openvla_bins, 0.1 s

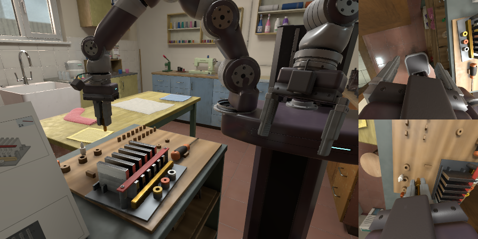R -244 5 647, -2 95 33, 99 6 -13, 14. L 206 34 364, -23 96 13, -64 -25 73, 94. Base. Camera 365, 1 -94 -33

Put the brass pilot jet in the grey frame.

141 132 115 128 123 126 1 128 128 128 128 128 128 255 128 128 128
